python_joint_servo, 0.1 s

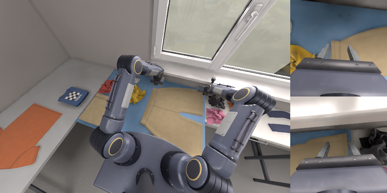R joints 11 62 -5 67 -21 13 1, 718 -304 842, 57 0 -82, 0 -100 0, 60. L joints -11 63 -5 70 -29 38 29, 641 106 859, 26 0 -97, 0 -100 0, 60. Torso joints 553. Base. Camera 41 22 1554, 53 18 -83, 32 -95 0
right.servo_j([0.185, 1.085, -0.085, 1.165, -0.374, 0.234, 0.023])
right.gripper.move(0.060)
left.servo_j([-0.196, 1.096, -0.079, 1.230, -0.513, 0.670, 0.507])
left.gripper.move(0.060)
torso.move(0.553)
base.move(0.000, 0.000, 0.000)

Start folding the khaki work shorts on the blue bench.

right.servo_j([0.204, 1.172, -0.052, 1.019, -0.371, 0.294, -0.002])
right.gripper.move(0.056)
left.servo_j([-0.181, 1.155, -0.069, 1.184, -0.501, 0.688, 0.495])
left.gripper.move(0.057)
